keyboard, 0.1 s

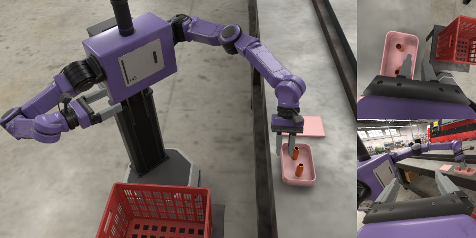R -292 629 751, 80 7 59, 59 -1 -80, 94. L 263 832 653, -9 88 -47, -98 0 18, 27. Camera 911, -8 70 71, 99 11 0

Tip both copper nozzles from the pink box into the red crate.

L> f9 s1
